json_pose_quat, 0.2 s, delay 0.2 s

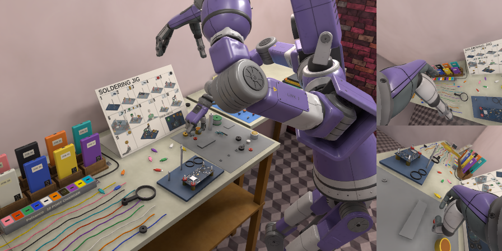R 470 -259 30, 0 0 -100, 63 78 0, 12, tips 18 28 106, 18 65 108, 7 44 74, -10 40 66. L 464 111 541, 0 0 -100, -100 0 0, 96, tips 15 12 123, 21 -106 124, 4 -106 125, -13 -107 122. Base. Camera 281 1041 877, 14 -84 -52, -98 -19 3
{"right": {"position": [0.470, -0.259, 0.030], "rotation": [0.000, 0.332, 0.943, 0.003], "gripper": 0.012, "thumb": [0.018, 0.028, 0.106], "index": [0.018, 0.065, 0.108], "middle": [0.007, 0.044, 0.074], "ring": [-0.010, 0.040, 0.066]}, "left": {"position": [0.464, 0.111, 0.541], "rotation": [0.001, 0.707, -0.707, 0.002], "gripper": 0.096, "thumb": [0.015, 0.012, 0.123], "index": [0.021, -0.106, 0.124], "middle": [0.004, -0.106, 0.125], "ring": [-0.013, -0.107, 0.122]}, "base": [0.000, 0.000, 0.000]}

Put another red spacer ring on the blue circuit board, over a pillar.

{"right": {"position": [0.477, -0.274, 0.022], "rotation": [0.000, 0.340, 0.940, 0.003]}, "left": {"position": [0.465, 0.111, 0.541]}}
